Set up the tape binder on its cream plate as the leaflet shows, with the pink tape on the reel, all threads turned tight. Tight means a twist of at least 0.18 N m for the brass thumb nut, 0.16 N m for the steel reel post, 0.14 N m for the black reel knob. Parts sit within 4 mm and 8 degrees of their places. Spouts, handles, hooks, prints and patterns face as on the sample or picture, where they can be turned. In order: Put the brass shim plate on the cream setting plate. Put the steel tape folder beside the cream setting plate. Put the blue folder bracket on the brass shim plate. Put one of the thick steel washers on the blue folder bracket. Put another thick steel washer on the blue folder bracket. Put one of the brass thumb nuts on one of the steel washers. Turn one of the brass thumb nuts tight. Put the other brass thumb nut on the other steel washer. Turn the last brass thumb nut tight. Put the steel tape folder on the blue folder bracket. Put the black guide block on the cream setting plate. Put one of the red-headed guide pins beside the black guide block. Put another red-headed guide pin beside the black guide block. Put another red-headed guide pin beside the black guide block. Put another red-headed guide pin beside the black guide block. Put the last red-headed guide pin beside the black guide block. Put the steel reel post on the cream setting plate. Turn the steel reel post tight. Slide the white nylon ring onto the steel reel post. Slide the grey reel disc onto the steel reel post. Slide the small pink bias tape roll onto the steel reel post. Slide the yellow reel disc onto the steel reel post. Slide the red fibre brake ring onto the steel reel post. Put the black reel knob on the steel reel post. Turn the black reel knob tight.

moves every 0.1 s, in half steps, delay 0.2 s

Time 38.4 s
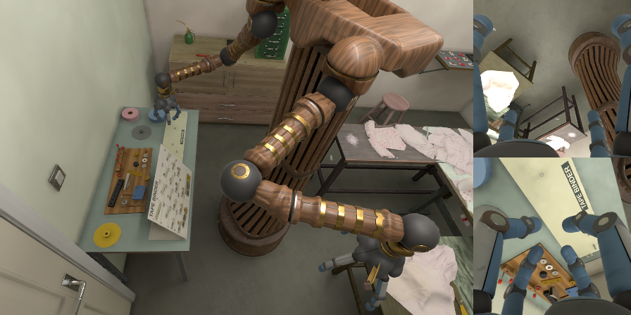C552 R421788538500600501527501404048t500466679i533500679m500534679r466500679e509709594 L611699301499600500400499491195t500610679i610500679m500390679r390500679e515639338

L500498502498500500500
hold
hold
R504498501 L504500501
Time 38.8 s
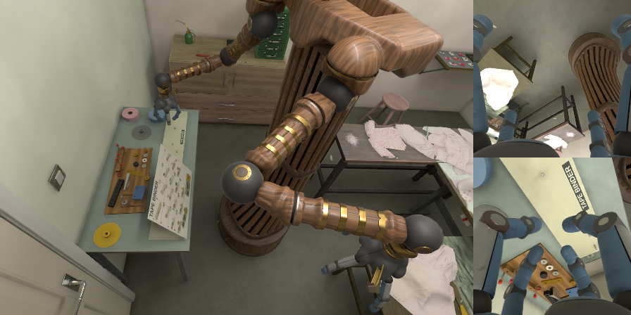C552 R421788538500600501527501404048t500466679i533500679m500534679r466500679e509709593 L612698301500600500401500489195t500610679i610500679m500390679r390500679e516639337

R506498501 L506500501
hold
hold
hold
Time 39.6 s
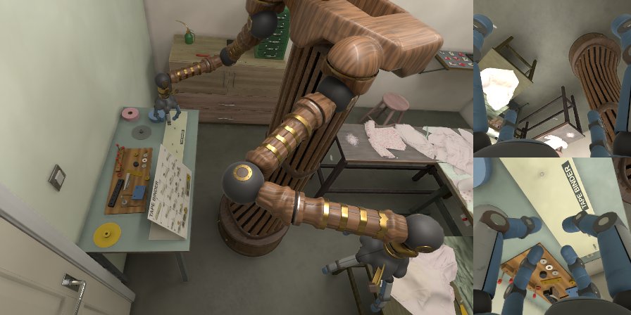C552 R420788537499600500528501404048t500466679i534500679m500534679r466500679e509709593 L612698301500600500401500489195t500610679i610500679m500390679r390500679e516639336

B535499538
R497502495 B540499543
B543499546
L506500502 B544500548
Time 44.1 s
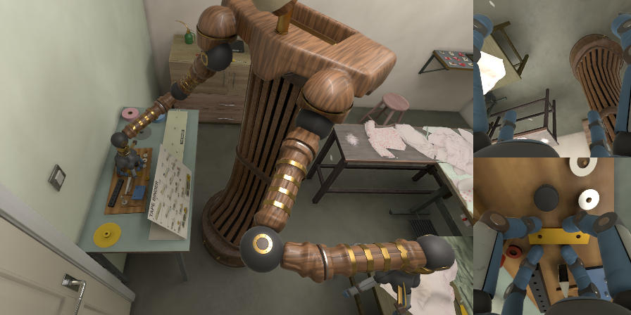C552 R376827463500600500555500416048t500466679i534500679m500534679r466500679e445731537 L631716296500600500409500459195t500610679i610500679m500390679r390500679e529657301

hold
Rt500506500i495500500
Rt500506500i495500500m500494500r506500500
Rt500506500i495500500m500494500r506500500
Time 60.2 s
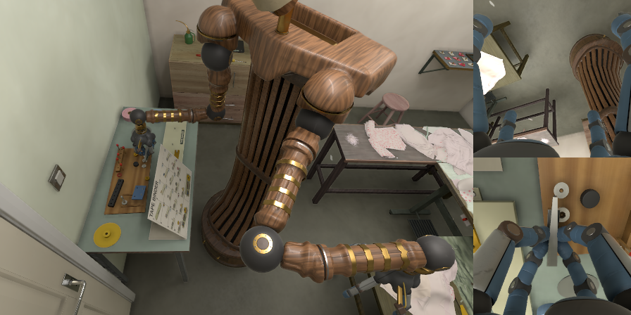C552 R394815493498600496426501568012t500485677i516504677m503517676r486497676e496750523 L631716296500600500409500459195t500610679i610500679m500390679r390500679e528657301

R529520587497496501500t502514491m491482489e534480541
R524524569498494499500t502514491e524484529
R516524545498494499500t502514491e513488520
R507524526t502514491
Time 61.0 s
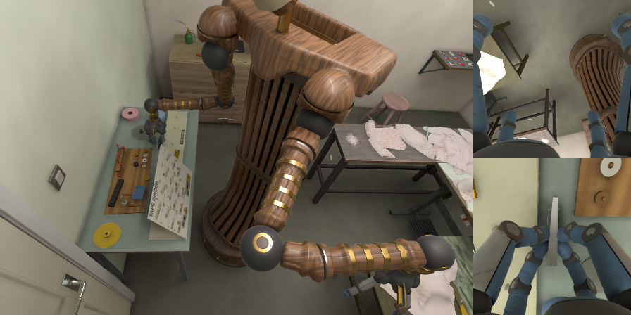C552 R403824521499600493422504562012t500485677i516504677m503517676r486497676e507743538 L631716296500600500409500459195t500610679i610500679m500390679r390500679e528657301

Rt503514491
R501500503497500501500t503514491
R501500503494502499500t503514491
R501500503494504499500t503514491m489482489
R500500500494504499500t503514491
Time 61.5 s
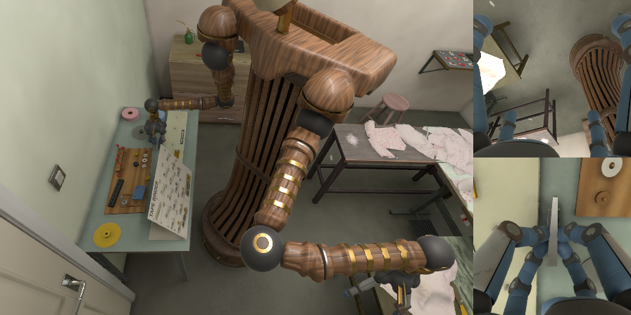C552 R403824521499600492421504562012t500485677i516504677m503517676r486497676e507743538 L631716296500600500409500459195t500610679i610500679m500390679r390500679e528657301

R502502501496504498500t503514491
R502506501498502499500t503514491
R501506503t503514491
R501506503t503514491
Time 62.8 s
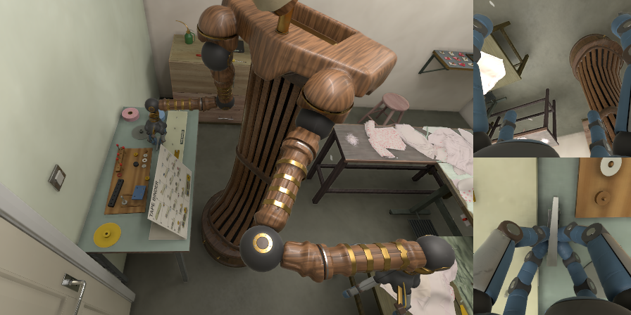C552 R403825521500599488423507564013t500485677i516504678m503517676r486496676e507743537 L631716296500600500409500459195t500610679i610500679m500390679r390500679e528657301

Rt500498500i502499500m499502500r498501500
R502494501t500494499i506498499m499505500r494502500
R502478501t500490500i510496500m498510501r490504501
R500458500t500496501i505496501m498505502r494503502
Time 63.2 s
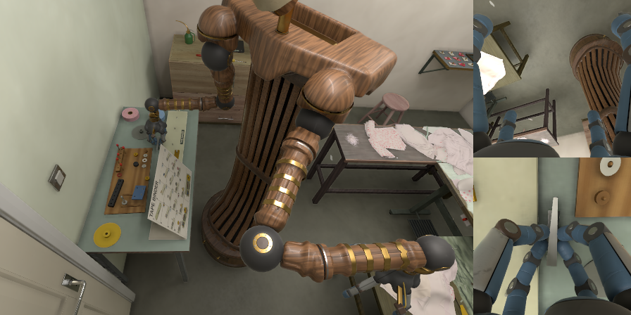C552 R403825521500599488423507564019t500482678i519505678m503520677r483496676e507743537 L631716296500600500409500459195t500610679i610500679m500390679r390500679e528657301

R498436490t500494501i507498501m498508501r492502502
R497422474t500491501i510499501m499511501r489501502e489500504
R491428449499502497500t500485501i515499501m499516501r484501501e479506492
R489442426t500482501i518499501m499519501r481501501
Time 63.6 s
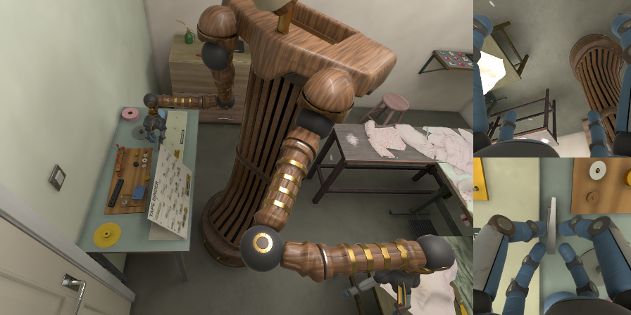C552 R403814519499599488424507564035t500474678i527501678m501528678r474499678e507743537 L631716296500600500409500459195t500610679i610500679m500390679r390500679e528657301

R485456411499502497500t500483500i517500500m499517500r483501500
R485466406t500489500m500510500
R487474403499502497500m500504500r494500500
R487480403e460522450
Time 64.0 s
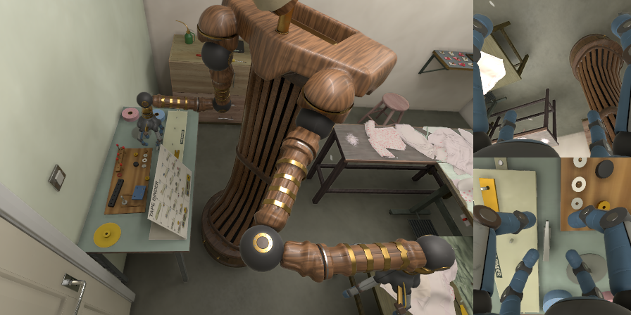C552 R400802502500599488425508565076t500453679i546500679m500548679r454500679e502745533 L631716296500600500409500459195t500610679i610500679m500390679r390500679e528657301

R487482403496500498500e460520445
R486484404496502498500e462520432
R484486404e463520424
R485488402e465518416
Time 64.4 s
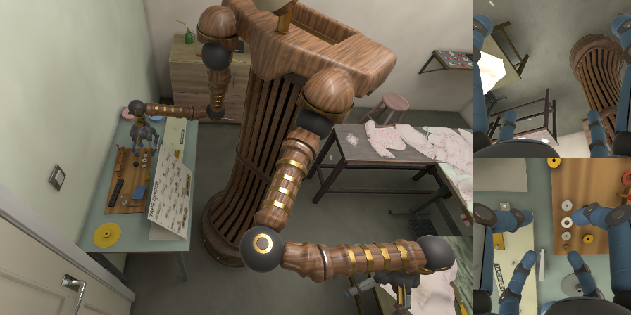C552 R397797480502599486425511566081t500450679i550500679m500550679r450500679e494750522 L631716296500600500409500459195t500610679i610500679m500390679r390500679e528657301

R486492400498502499500e469516407
R488496401499502497500e475512401
R487506403
R488516405498502499500
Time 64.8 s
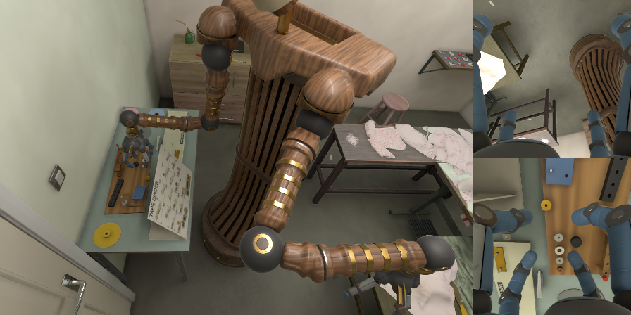C552 R394795458503599486427512567081t500450679i550500679m500550679r450500679e487754504 L631716296500600500409500459195t500610679i610500679m500390679r390500679e528657301

R491530422
R495540442
R497540465498502499500
R499534484
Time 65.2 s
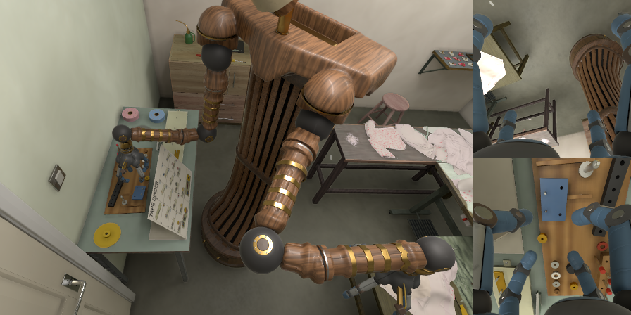C552 R391800438504599485428513568081t500450679i550500679m500550679r450500679e484755484 L631717296500600500409500459195t500610679i610500679m500390679r390500679e529657301

R502522496
hold
hold
hold
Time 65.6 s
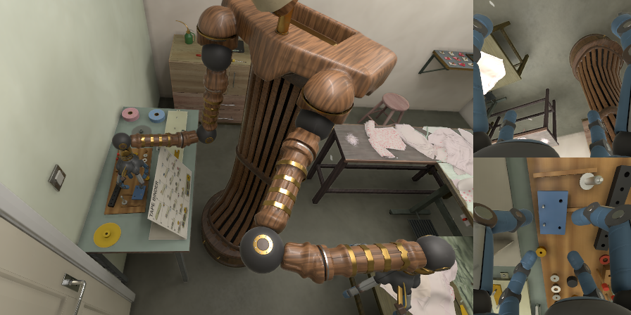C552 R391807434505599485428514568081t500450679i550500679m500550679r450500679e484755482 L631716296500600500409500459195t500610679i610500679m500390679r390500679e529657301

R501518498499500502500
R503538495498502504500
R504554495500502504500
R504558495500500504500
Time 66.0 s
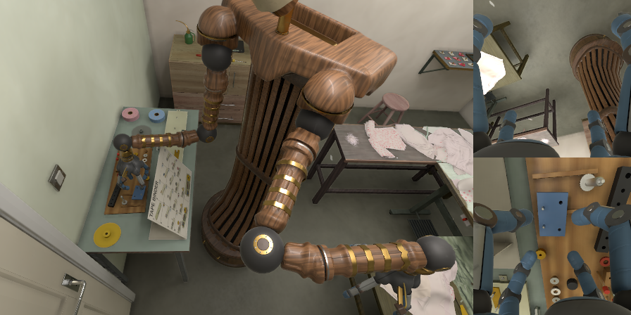C552 R392809433504599484428514568081t500450679i550500679m500550679r450500679e484755483 L631717296500600500409500459195t500610679i610500679m500390679r390500679e529657301

R503552495498500504500
R503540495
R501526498
R500516500
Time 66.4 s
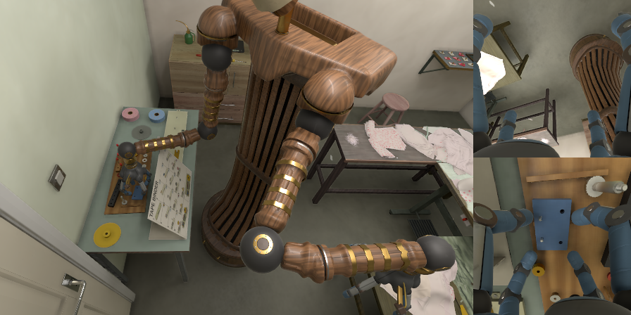C552 R392821432501599484428512569081t500450679i550500679m500550679r450500679e485755489 L631716296500600500409500459195t500610679i610500679m500390679r390500679e529657301

hold
hold
hold
Rt500505500i495500500m500495500r505500500
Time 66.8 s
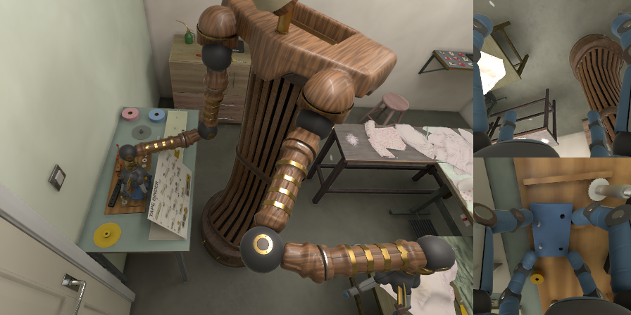C552 R392824431501599484428512569081t500450679i550500679m500550679r450500679e485755489 L631717296500600500409500459195t500610679i610500679m500390679r390500679e529657301

hold
Rt500505500m500495500r505500500
Rt500505500i495500500m500501500r500500499
Rt500502499i498499499m499497499r504501499
Rt500506498i492499497m499491497r510501497
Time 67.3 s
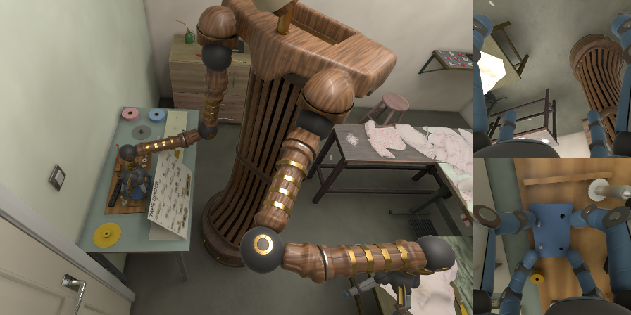C552 R392824431501599484428512569074t500454679i546501679m501548679r453499679e485755489 L631717296500600500409500459195t500610679i610500679m500390679r390500679e529657301

Rt500509496i486499495m499485495r515501495
Rt500511496i484499495m499483495r516501495
hold
Rt500509497
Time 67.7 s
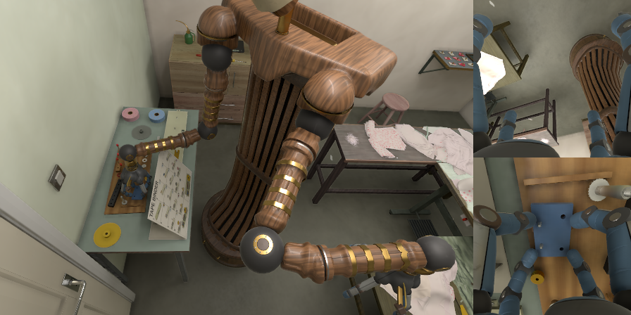C552 R392824431501599484428512569070t500456678i545504678m503546678r455497678e485755489 L631717296500600500409500459195t500610679i610500679m500390679r390500679e529657301

Ri493497497
Rm495488496
hold
hold
Ri500500501
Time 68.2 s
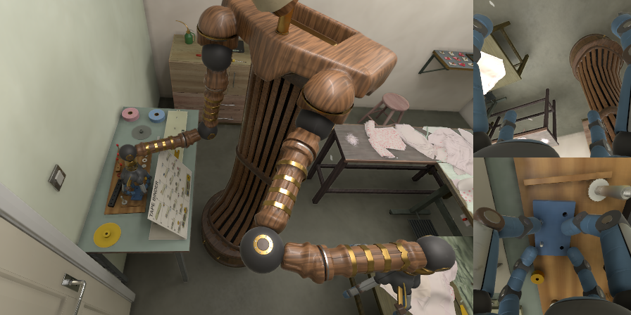C552 R392824431501599484428512569058t500465675i531500674m506543678r459494678e485755489 L631717296500600500409500459195t500610679i610500679m500390679r390500679e529657301

Re495500502
hold
Re493498505
hold
Re492498507
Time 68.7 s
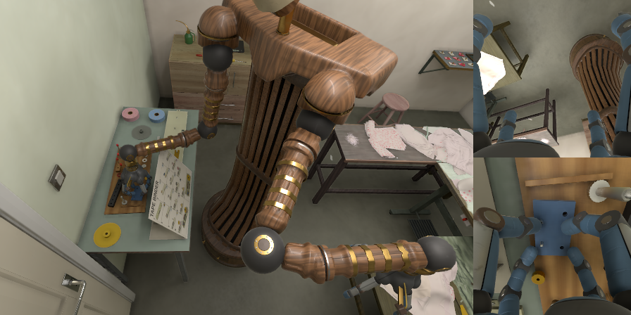C552 R392824430501599484428512569058t500465675i531500675m506543678r459494678e484755490 L631717296500600500409500459195t500610679i610500679m500390679r390500679e529657301

Re489500514
Re488498516
Re486498520
Re484496523
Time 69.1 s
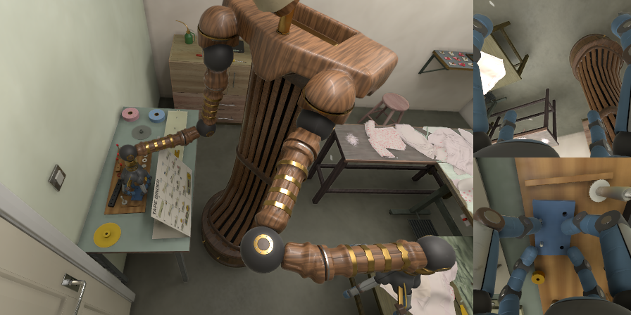C552 R392824431501599484428512569058t500465675i531500675m506542678r459493678e482755494 L631717296500600500409500459195t500610679i610500679m500390679r390500679e528657301

Re481496526
Re477494529
Re475492533
Re473490533
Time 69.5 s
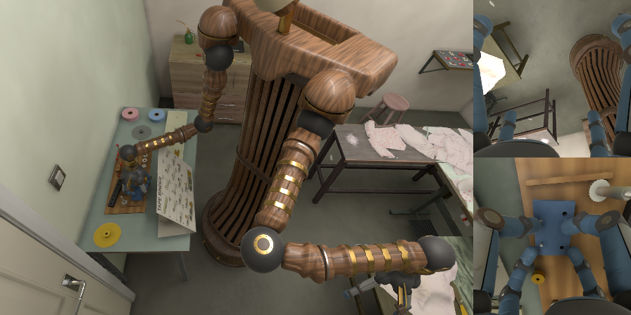C552 R392824431501599484428512569058t500465675i531500675m506542678r459493678e478754499 L631717296500600500409500459195t500610679i610500679m500390679r390500679e528657301

Re471490533
Re470488534
Re468486533
R500498504e471486528
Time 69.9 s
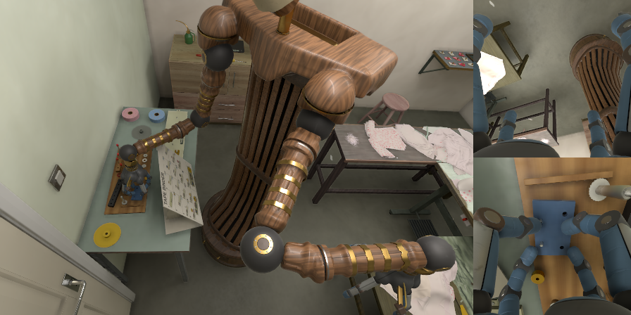C552 R392824431501599484428512569058t500465675i531500675m506542678r459493678e473752507 L631717296500600500409500459195t500610679i610500679m500390679r390500679e528657301

R499486506e482492518
R500472509
R499460511
R500450513500492500500
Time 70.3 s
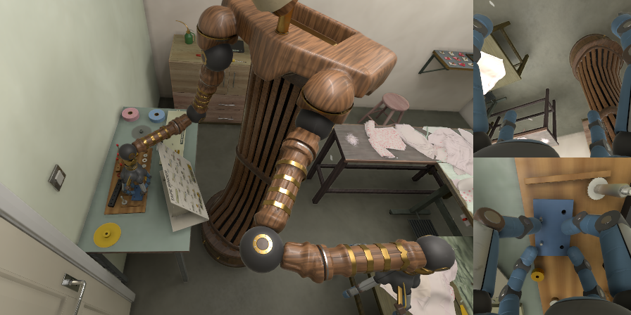C552 R392822431501599484428512569057t500465675i531500675m507542678r459493678e468749514 L631716296500600500409500459195t500610679i610500679m500390679r390500679e528657301

R501462512500488500500
R502484505
hold
hold
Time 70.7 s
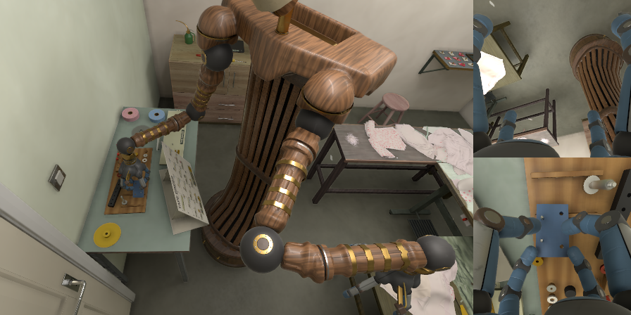C552 R392814433501599484425512565057t500465675i531500675m507542678r459493678e467748516 L631716296500600500409500459195t500610679i610500679m500390679r390500679e529657301

hold
R501498503
hold
hold
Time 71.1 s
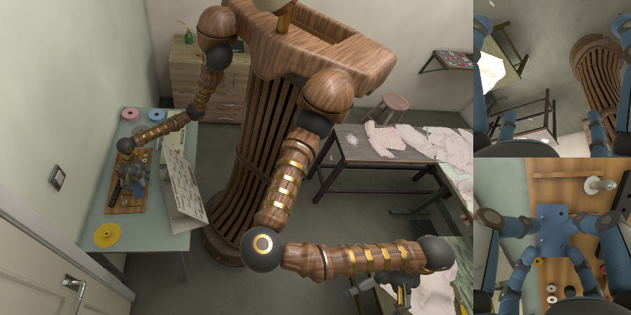C552 R392814433502599484425512565057t500465675i531500675m507542678r459493678e466748516 L631716296500600500409500459195t500610679i610500679m500390679r390500679e529657301

hold
hold
L501498503
hold
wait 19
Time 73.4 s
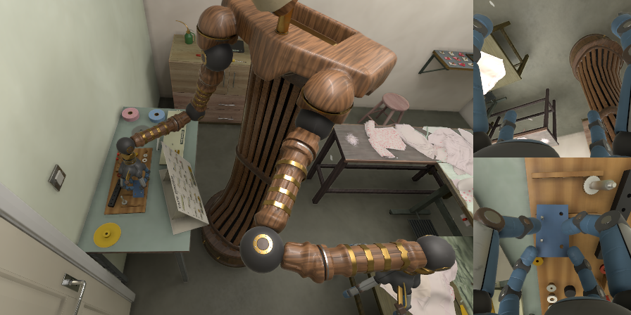C552 R392814433502599484425512565057t500465675i531500675m507542678r459493678e466748516 L631716296500600500409500459195t500610679i610500679m500390679r390500679e529657301

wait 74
R501500503 L501496503
Re499494497 L501492503e496494503
Re500486496 L501486503e496488503
Re500480496 L501480503e496482503
Re501478494 L500476504e495476502
R501500503e501474494 L500470504e495472502
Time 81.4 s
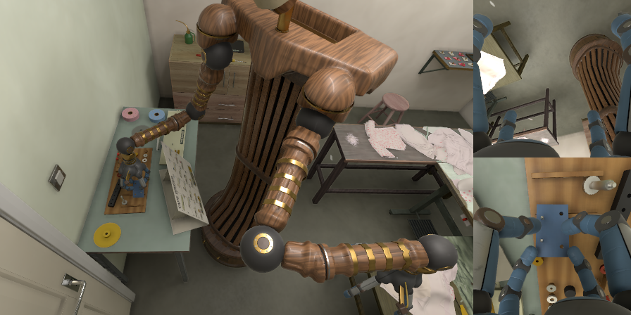C552 R392814433502599484425512565057t500465675i531500675m507542678r459493678e467747516 L631714296500600500409500459195t500610679i610500679m500390679r390500679e529656301

Re501468494 L501466503e496468503
Re502466492 L501462503e496466503
R502500501e502464492 L503460504e496464503
Re501462489 L503460504e496462503
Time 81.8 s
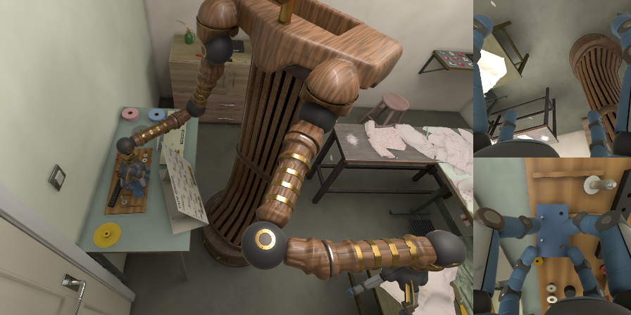C552 R392814433502599484425512565057t500465675i531500675m507542678r459493678e467741516 L631707296500600500409500459195t500610679i610500679m500390679r390500679e529649301

Re501460489 L501458503e495458502
Re501462489 L501458503e495458502
Re501464489 L500458504e495462502
Re499464488 L500458504e495464502
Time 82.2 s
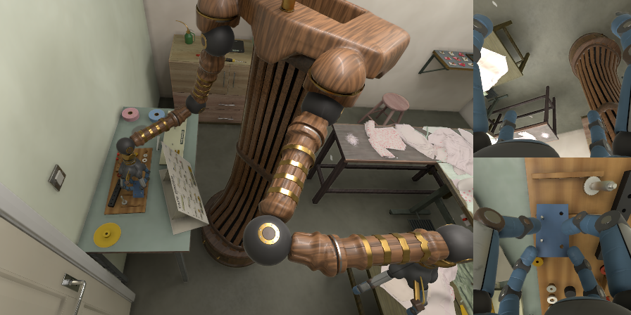C552 R392814433502599484425512565057t500465675i531500675m507542678r459493678e468732514 L631698296500600500409500459195t500610679i610500679m500390679r390500679e529640301

Re499462488 L501462503e495464502
Re499466488 L501466503e496466503
R501496503e499470488 L501470503e496470503
Re498476490 L501474503e495476502
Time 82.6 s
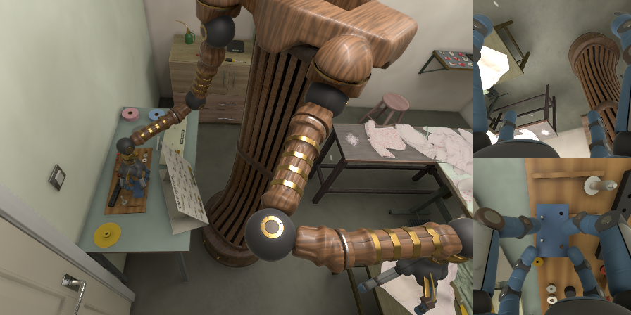C552 R392814433502599484425512565057t500465675i531500675m507542678r459493678e468724512 L631690296500600500409500459195t500610679i610500679m500390679r390500679e529632301

Re497482492 L501478503e495482502
L500484504e496488503
L500488504e496494503
Le492496503
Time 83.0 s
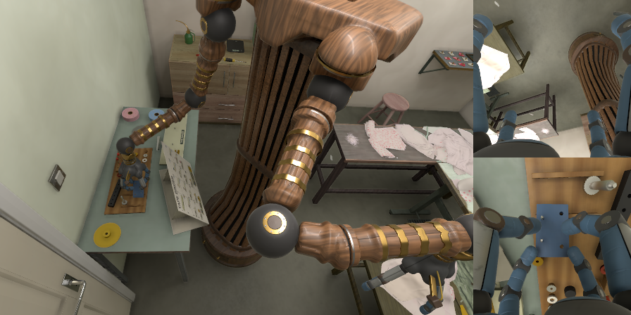C552 R392814433502599484425512565057t500465675i531500675m507542678r459493678e468719510 L631685296500600500409500459195t500610679i610500679m500390679r390500679e529626301

hold
hold
hold
hold
hold
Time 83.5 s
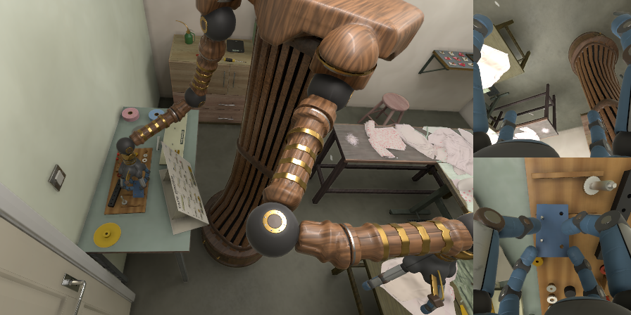C552 R392814433502599484425512565057t500465675i531500675m507542678r459493678e468718510 L631684296500600500409500459195t500610679i610500679m500390679r390500679e528625301

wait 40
R501508503
R502518501
R504524502
R502524501
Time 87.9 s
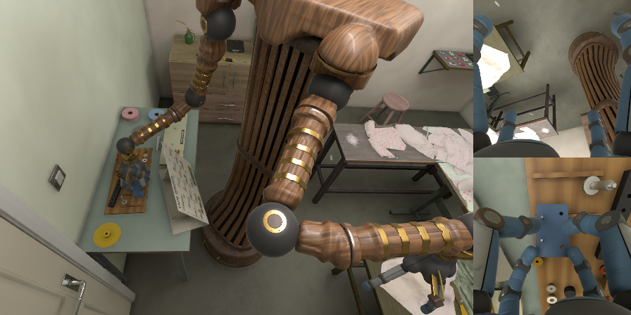C552 R392814433502599484425512565057t500465675i531500675m507542678r459493678e468718510 L631684296500600500409500459195t500610679i610500679m500390679r390500679e529625301

R502522501t500499500i501500500m493490496
R502520501t500504500i496500499m498493499r507501499
R502518501t500495503i506500504m499507504r493500504
R502514501t500498504i504500505m500505505r495500505
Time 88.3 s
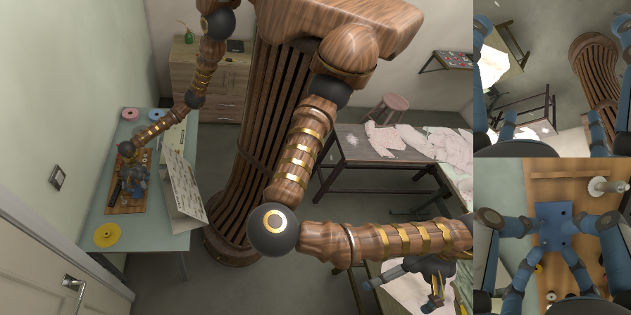C552 R392820433502599484425512565048t500465675i531500675m501532674r468500674e467718507 L631684296500600500409500459195t500610679i610500679m500390679r390500679e529625301

R501510503t500499503i503500504m500503504r497500504
R499506502t500503501i498500501
R502504501t500505500i495500500m500495500r505500500
Rt500501500i495500500m500495500r505500500
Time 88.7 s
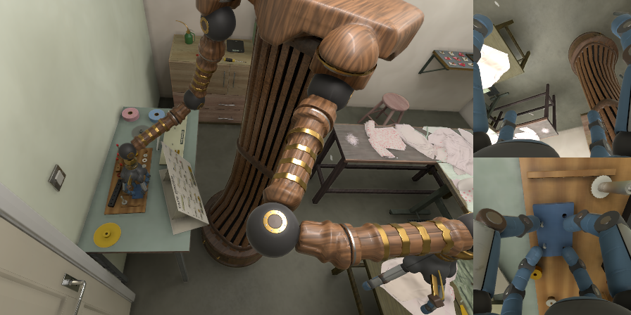C552 R392824433502599484425512565054t500463679i535500679m500536679r464500679e467718506 L631684296500600500409500459195t500610679i610500679m500390679r390500679e529625301

Ri495500500m500495500r505500500
R501502503i495500500m500501500r499500500
Ri505500500m500502500r497500500
Rt500494499i512500500m500509499r489501499
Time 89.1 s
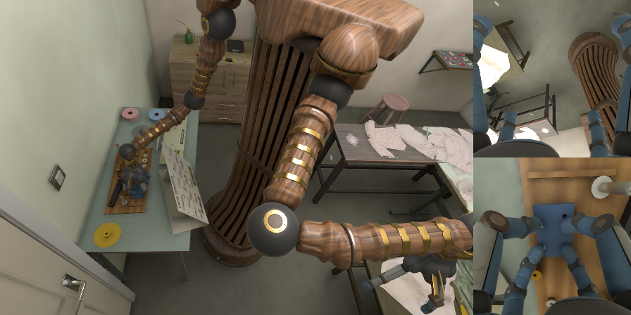C552 R392824432502599484425511565048t500465679i531500679m500533679r468500679e467718506 L631684296500600500409500459195t500610679i610500679m500390679r390500679e529625301

R501500503t500493500m500510500r488501500
R501498503t500493500m500511500r489500500
R501496503t500498500m500508500r492500500
R503496504r498500500
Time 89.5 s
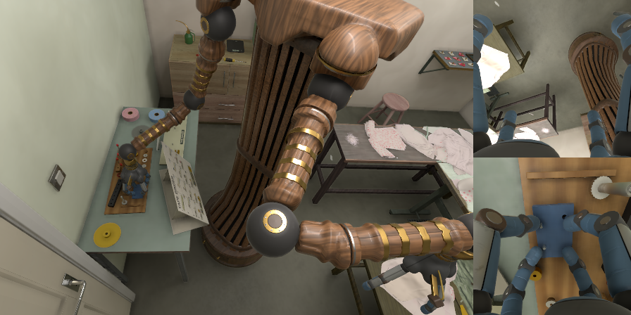C552 R392824432502599484425512565058t500461679i537500679m500538678r461500678e467718506 L631684296500600500409500459195t500610679i610500679m500390679r390500679e529625301

R503494504t500501500m500499500r502500500
R501484503t500501500m500496501r504500501
R501470503t500496500i505500500m500501501r499500501
R501448503t500490500i511500500m500508500r492500500e498496517
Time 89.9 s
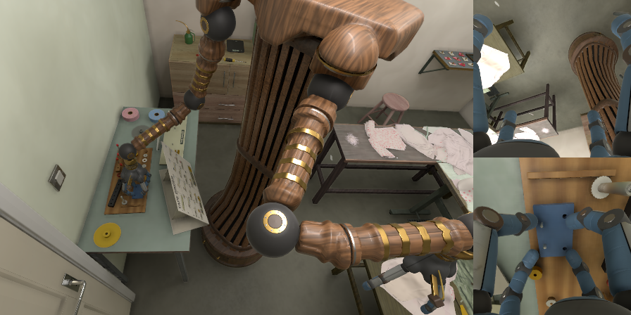C552 R392823432502599484425512565067t500458679i541500679m500545678r455500678e467718506 L631684296500600500409500459195t500610679i610500679m500390679r390500679e529625301

R503428504500498500500t500485500i516500500m500514500r486500500
R505412504502496501500t500483500i518500500m500517500r482500500
R506402505503496499500t500482500i519500500m500518500r481500500e493494523
R511396505503496499500t500482500i519500500m500519500r481500500e489492523
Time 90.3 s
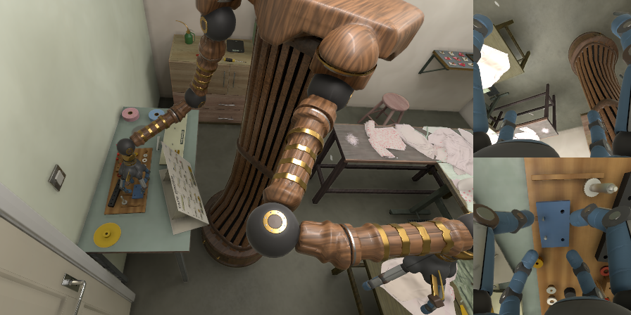C552 R392815432501599484425511565076t500452679i547500679m500547679r453500679e468718510 L631684296500600500409500459195t500610679i610500679m500390679r390500679e529625301

R515396505503496499500t500482500i519500500m500519500r481500500e490492520
R522398504503496499500t500482500i519500500m500519500r481500500e492492516
R526398506503496499500t500483500i518500500m500518500r482500500e493494514
R536402509503494499500r488500499e496496513
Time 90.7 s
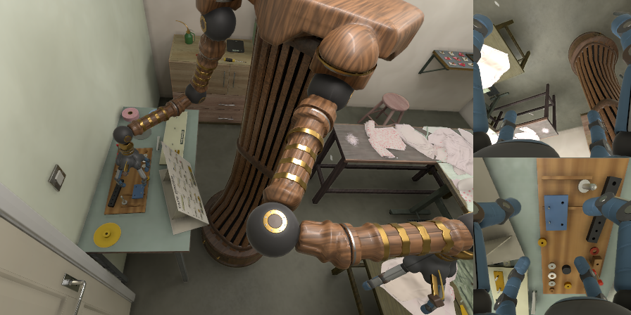C552 R394790433501599486423510562125t500427679i572500679m500572679r428500679e468716517 L631684296500600500409500459195t500610679i610500679m500390679r390500679e529625301

R545406508e498496513
R555412511503496499500i502500499e501494516
R565418514504496497500e503494517
R575430514504496497500e507494521
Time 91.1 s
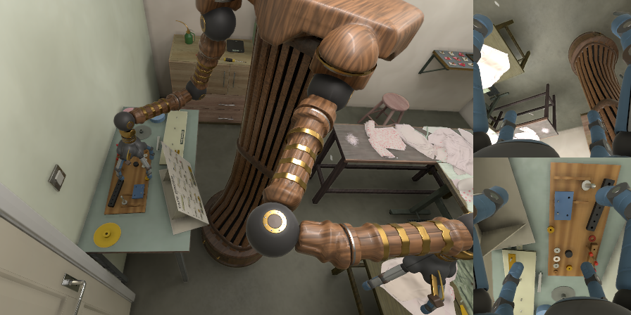C552 R402768434501599487421508560159t500411679i589500679m500589679r411500679e468715522 L631684296500600500409500459195t500610679i610500679m500390679r390500679e529625301

R584442514503496499500e510492529
R595458515503496499500e514488536
R600472518504496497500e514486540
R602486518504494497500e513482542
